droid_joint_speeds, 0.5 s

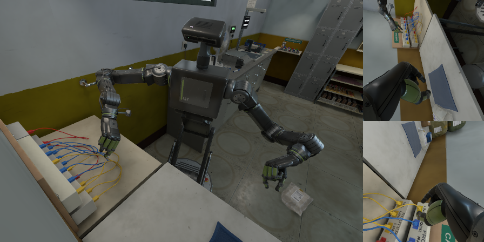R joints 61 72 -63 122 57 -45 -19, 505 -260 231, 58 -24 -77, 43 90 4, 13, tips 15 27 124, 15 67 126, 7 43 74, -10 40 66, -21 39 59. L joints -13 45 43 115 93 -85 -98, 380 420 207, 68 7 -73, -9 100 1, 12, tips 16 -28 125, 15 -66 126, 6 -44 74, -10 -41 66, -21 -39 59. Torso joints 427. Base. Camera 860 154 763, -78 -21 -59, -33 94 9

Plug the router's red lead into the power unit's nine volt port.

[-0.07, -0.08, 0.14, -0.03, -0.13, -0.18, 0.08, 0.86, 0.000, 0.000, 0.000, 0.000, 0.000, 0.000, 0.000, 0.000, 0.000, 0.000, 0.000, 0.000, 0.000, 0.000, 0.000, 0.00, 0.00, 0.00, 0.00, 0.00, 0.00, 0.00, 0.87, 0.000, 0.000, 0.000, 0.000, 0.000, 0.000, 0.000, 0.000, 0.000, 0.000, 0.000, 0.000, 0.000, 0.000, 0.000, 0.000, 0.000, 0.000, 0.000]
